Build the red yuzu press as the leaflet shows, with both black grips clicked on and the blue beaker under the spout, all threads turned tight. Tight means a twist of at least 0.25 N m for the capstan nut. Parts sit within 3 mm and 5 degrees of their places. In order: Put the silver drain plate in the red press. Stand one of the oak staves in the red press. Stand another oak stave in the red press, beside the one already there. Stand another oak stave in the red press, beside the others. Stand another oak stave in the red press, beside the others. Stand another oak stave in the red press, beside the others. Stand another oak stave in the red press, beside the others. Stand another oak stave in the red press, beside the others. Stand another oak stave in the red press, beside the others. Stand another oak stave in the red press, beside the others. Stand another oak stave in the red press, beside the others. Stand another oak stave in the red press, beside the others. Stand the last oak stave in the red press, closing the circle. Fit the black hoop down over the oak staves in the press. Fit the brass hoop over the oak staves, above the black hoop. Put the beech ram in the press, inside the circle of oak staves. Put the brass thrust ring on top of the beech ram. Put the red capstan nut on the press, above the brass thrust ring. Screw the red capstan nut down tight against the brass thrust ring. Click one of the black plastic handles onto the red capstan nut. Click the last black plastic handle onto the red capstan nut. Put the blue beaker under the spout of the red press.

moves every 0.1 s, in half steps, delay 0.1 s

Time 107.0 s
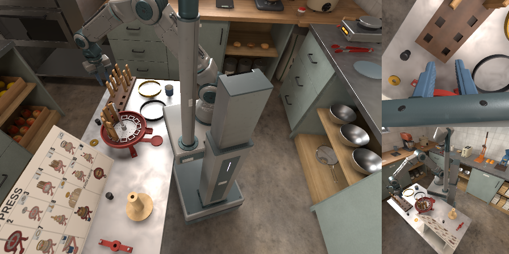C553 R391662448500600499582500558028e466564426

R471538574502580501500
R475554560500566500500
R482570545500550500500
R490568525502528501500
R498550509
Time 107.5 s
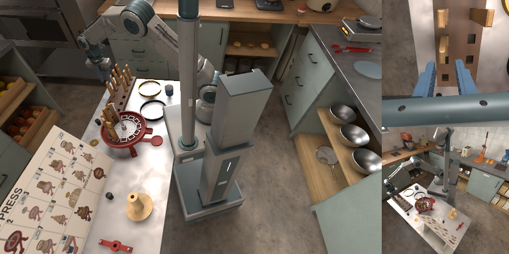C553 R384675465501600499600499496028e454577431

R502526501
hold
hold
hold
hold
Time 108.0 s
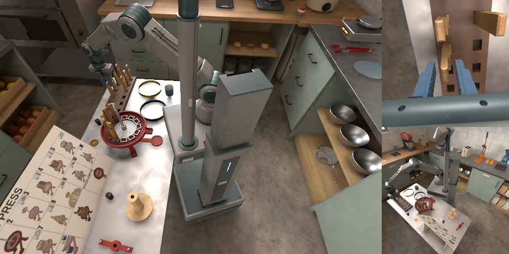C553 R383682466500600499600500492028e452580432

R500500500500500500472
hold
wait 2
R501496498
R503474497500498500500
R505452491500490500500
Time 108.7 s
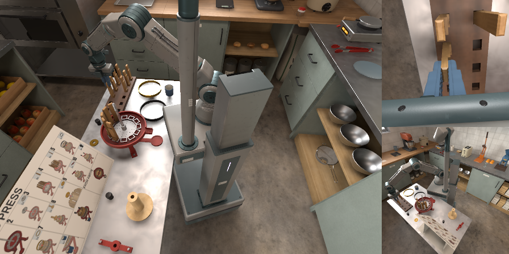C553 R383682466500600499600500492008e452580432

R519448467500470500500
R535456438498446499500
R546458421500430500500
R550458412500422500500
R553458409498418499500
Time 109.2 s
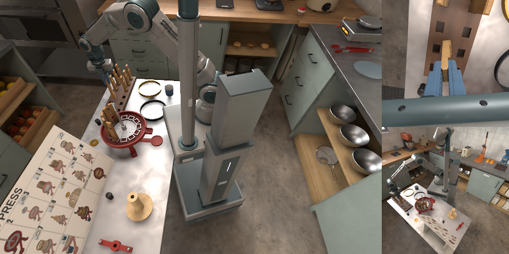C553 R390670455499600500596501527008e462568427

R553458409500418497500
R553458409500418497500
R553458409498418499500
R552458411498418499500
R552458411500420500500
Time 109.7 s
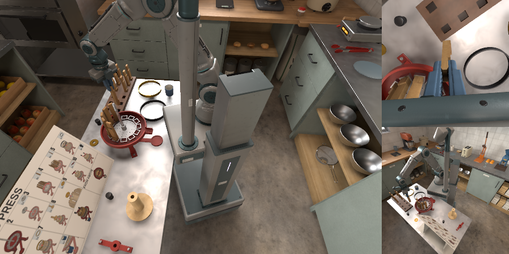C553 R404659431500600500551500586008e479555421

R553460409500420500500
R551468415500424500500
R534498442498448499500
R515524471500474497500
R502524491498490499500
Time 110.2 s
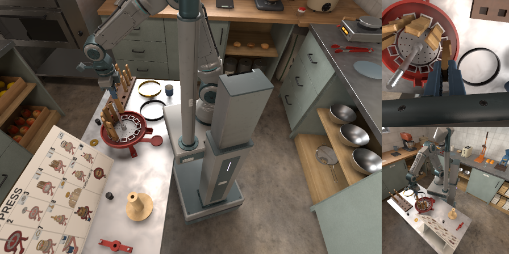C553 R417651409499600500486500599008e493548415

hold
R502500501
hold
hold
hold
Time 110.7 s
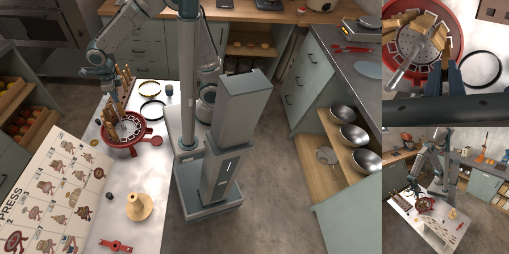C553 R418655408500600499482501598008e492548416

R500516500
R500532500
R500536500502500501500
R500528500
R501516498
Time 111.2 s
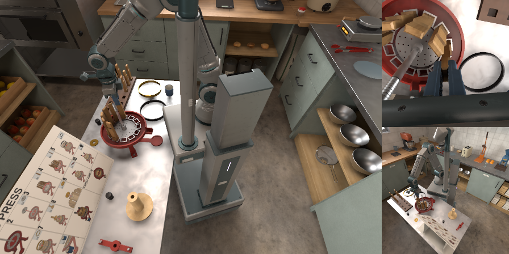C553 R418659408500600499482501598008e489549416

R500506500
hold
hold
R500500500500500500520
hold
hold
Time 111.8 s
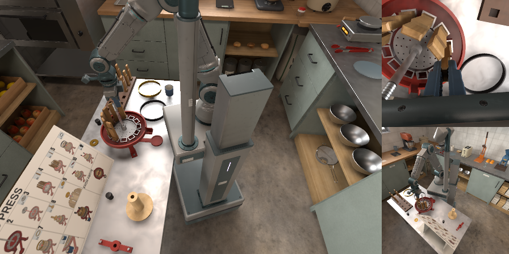C553 R418662408500600500482500598019e488550416

hold
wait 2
R500470500
R498442506500498500500
R485446529500484500500
R468474556500468500500e487508513
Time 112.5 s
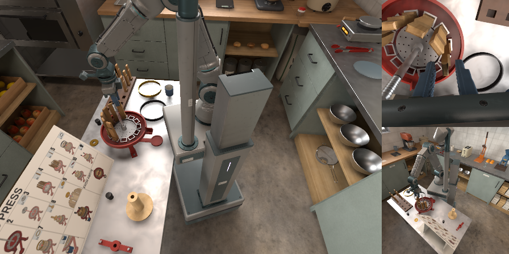C553 R417656408499600500481500598028e491549416

R457504581500456497500
R460520594501448498500
R468528603500444500500
R474530605500444500500
R480530607500444500500
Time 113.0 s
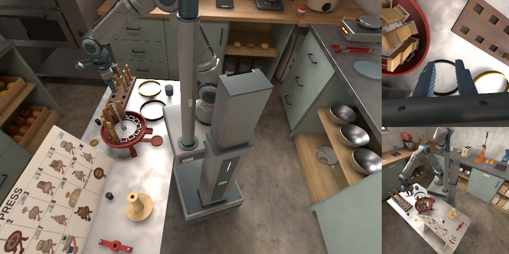C553 R408656429500600499444501583028e484553424

R483530607502444501500
R487528608502444501500
R489528606500444500500
R487530608500444500500
R488534604500446500500
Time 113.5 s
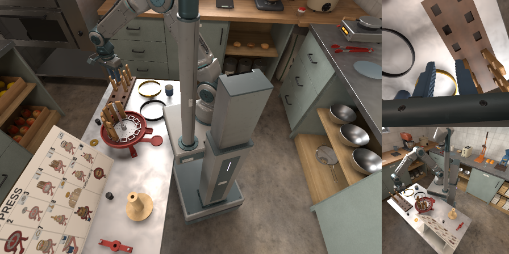C553 R403664458500600499410501544028e477561441

R492550589502454501500
R494568567500464503500
R495568537500480503500
R498554512
R501528498
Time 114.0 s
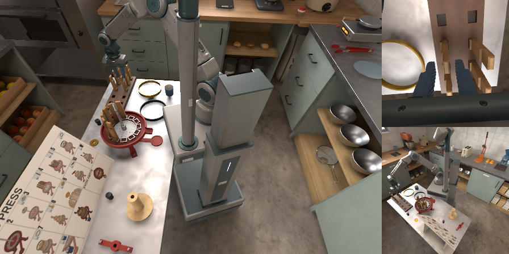C553 R400678479500600499400500509028e472573456

R501510498501500498500
hold
R500498500500500500500
R500498500500500500472
hold
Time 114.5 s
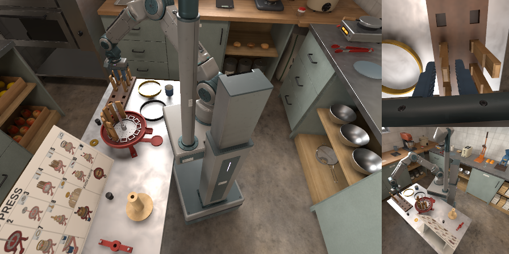C553 R400682479500600500400500508028e470574457

hold
hold
hold
hold
R500496500
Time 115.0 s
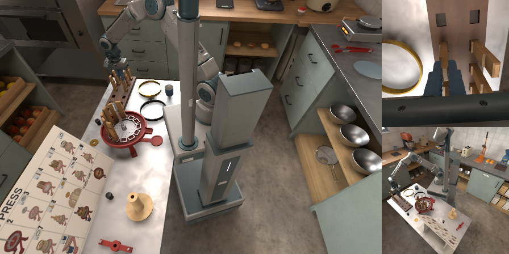C553 R400682479500600500400500508008e470574457

R500474500
R501448498e515474481
R503424493499504502500
R508416481500508500500
R519428451500522500500
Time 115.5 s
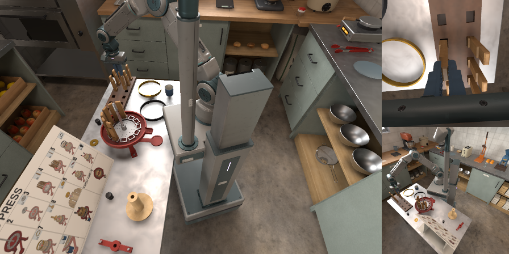C553 R401670478500600499401500510008e473570454

R530448419500534500500
R538466399500542500500
R540478396498544499500
R540482396498544499500
R539482395498546499500
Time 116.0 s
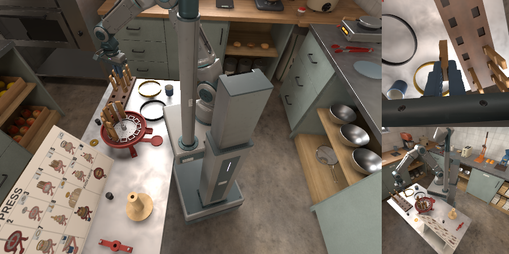C553 R410659455500600500410500543008e483557439

R540482393498546499500
R540484396498546499500
R540484396500544500500
R540484396500544500500
R540482396498546499500
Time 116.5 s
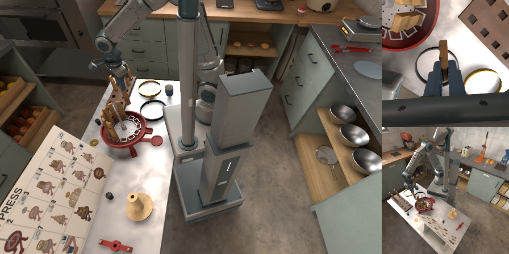C553 R421654427499600500435500576008e494548424

R540482396498546499500
R539482395498544499500
R537484394500544500500
R521486394500540500500
R500488392498530499500
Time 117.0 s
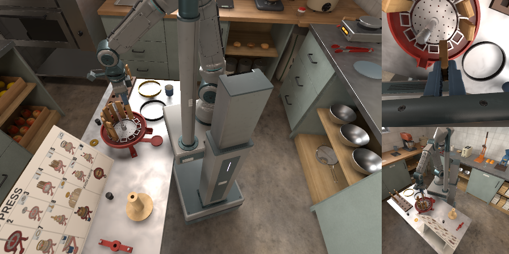C553 R431650399500600500471500596008e504545413

R471496399498518499500
R454506411
R461524440
R480536474
R495526493
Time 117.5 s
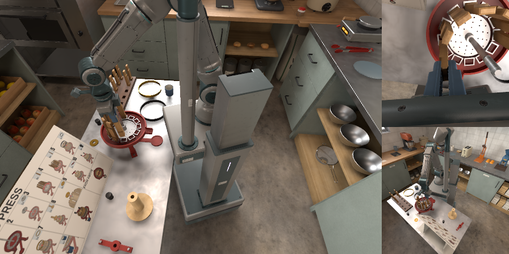C553 R424652377501600500482500598008e493548409

hold
hold
hold
hold
R500516503
R500532503
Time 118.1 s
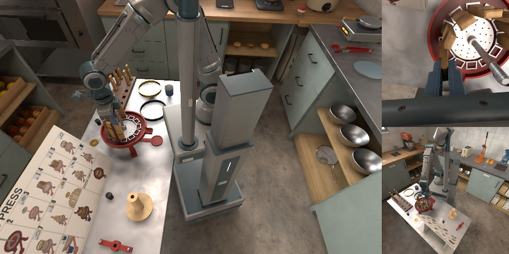C553 R424654376500600500482500598008e491549409

R500536500
R501530498
R502516501
hold
hold
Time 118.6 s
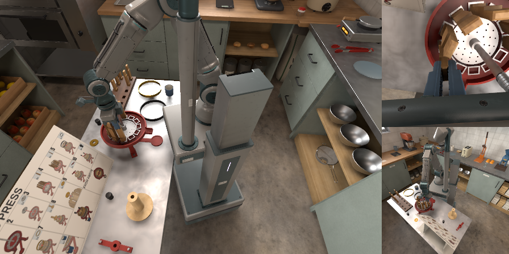C553 R424662377500600500482500598008e487550409

hold
R500502500500500500520
hold
hold
hold
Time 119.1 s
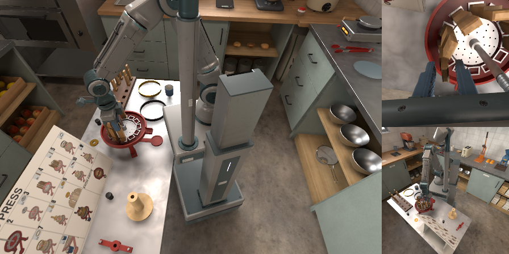C553 R424662377500600500482500598028e487550409

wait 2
R500468500
R500436500
R493416505500498500500
R482422513500494500500
R451458532500484500500e491504505
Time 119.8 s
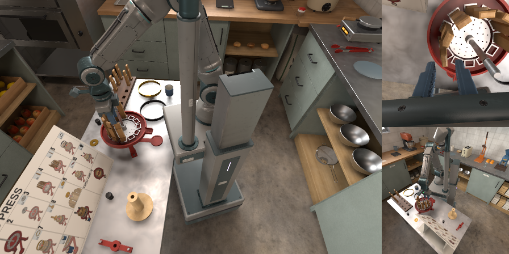C553 R424651377500600500481500598028e492548410

R424496552500474500500
R412520568500468500500
R417524577500468500500
R431524586500466500500
R440526593500464500500
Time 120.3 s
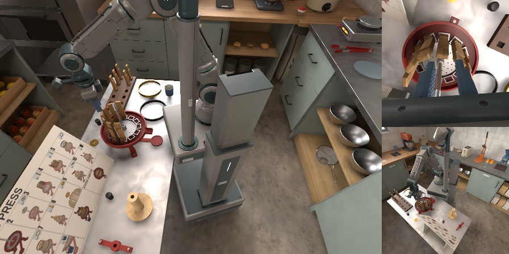C553 R403649393501600499457501590028e482553415

R452526600502462501500
R464526605502462501500
R474524608500462503500
R482526609499464502500
R486526610500464500500
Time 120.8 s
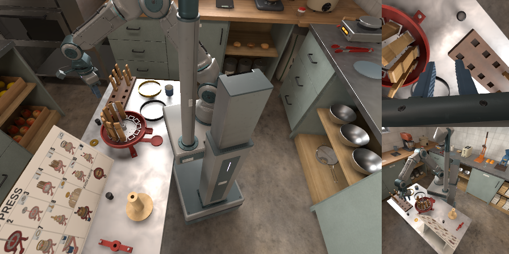C553 R393655418500600499431501572028e473560427

R486524610502464501500
R486524610502464501500
R489524609500462500500
R489526609500462500500
R488526611502464501500
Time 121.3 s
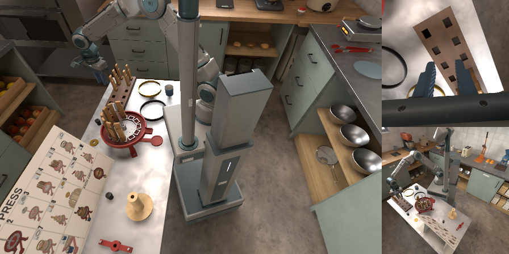C553 R388662450500600499409501542028e469567443

R488526611502464501500
R487530605500464500500
R488548591500470500500
R492564571502476501500
R497566539
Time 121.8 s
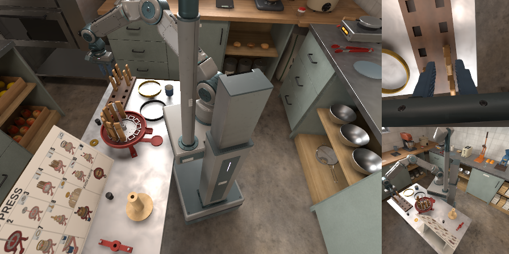C553 R385672477500600499401501512028e465580459

R500554513502496501500
R500530500
R501510498500500500500
hold
hold
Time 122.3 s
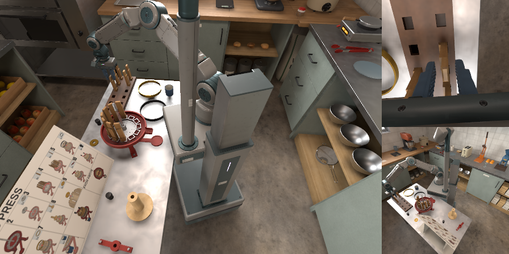C553 R385682480500600499400500508028e463587463

R500500500500500500472
hold
hold
hold
R500494500
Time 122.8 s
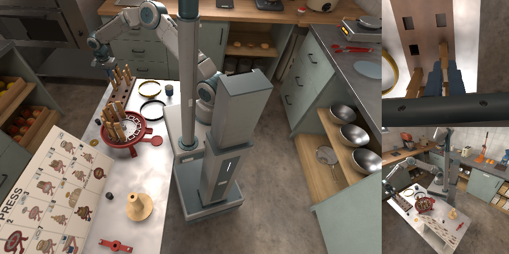C553 R385682480500600499400500508008e463587463

R500472500
R501446498
R505424494500502500500
R512416482500506500500
R531428453500512500500
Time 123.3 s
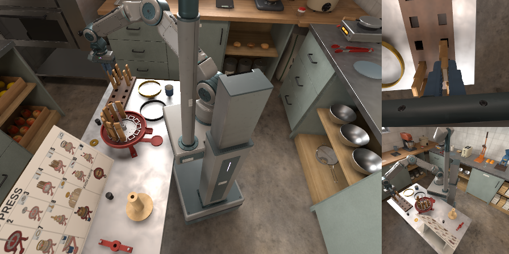C553 R385670479500600499400500509008e465582461

R550450425500518500500
R560470410500520500500
R563480407498522499500
R564486405498524499500
R564486405498524499500
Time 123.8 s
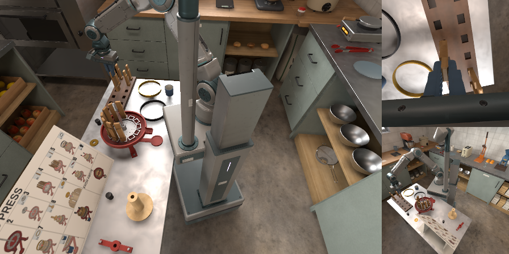C553 R399659458499600500404500527008e477564449

R564486405500522497500
R564484405500522497500
R561484405500522500500
R560484404500522500500
R556486402498524499500
